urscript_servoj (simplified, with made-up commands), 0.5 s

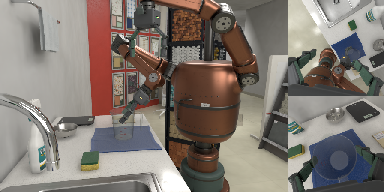R joints 118 60 -116 138 73 -89 152, 531 -268 110, 38 -52 -76, -81 -59 0, 138. L joints 141 21 -102 47 143 -102 54, 584 -75 420, 0 0 -100, 0 -100 0, 138. Torso joints 384. Camera 1275 392 421, -80 -56 -19, -57 82 0
right: servoj([2.0508, 1.0502, -2.0243, 2.4054, 1.2768, -1.5528, 2.6587])
right: rq_move(0)
left: servoj([2.4647, 0.3591, -1.7717, 0.8286, 2.4992, -1.7782, 0.9372])
left: rq_move(0)
set_torso([0.384])

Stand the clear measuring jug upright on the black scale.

right: rq_move(63)
